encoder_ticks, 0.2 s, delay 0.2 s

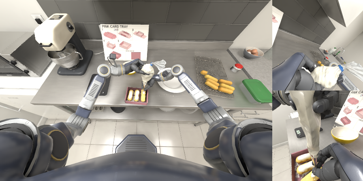R joints 47 47 -74 80 92 -70 -13, 459 -59 94, -45 46 -76, 71 71 0, 2, tips 15 38 125, 24 55 125, 6 55 125, -10 40 65, -21 39 59. L joints 30 32 -51 93 89 -55 26, 470 -69 263, -36 -91 -19, -93 37 -4, 6, tips 14 -26 125, 24 -47 125, 6 -47 125, -10 -42 60, -21 -41 55. Torso joints 693. Base. Head 0 58. Camera 103 0 640, 53 0 -85, 0 -100 0
2581,2588,1201,2959,3100,1255,1902,2,15,38,125,24,55,125,6,55,125,-10,40,65,-21,39,59,2385,2415,1467,3107,3064,1428,2341,6,14,-26,125,24,-47,125,6,-47,125,-10,-42,60,-21,-41,55,693,0,0,2048,2048,2708

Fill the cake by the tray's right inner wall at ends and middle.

2580,2568,1181,2923,3101,1278,1857,1,15,38,125,24,55,125,6,55,125,-10,40,65,-21,39,59,2388,2386,1465,3087,3070,1426,2293,0,16,-34,124,23,-44,124,6,-43,124,-10,-42,59,-21,-41,55,693,0,0,2048,2048,2708
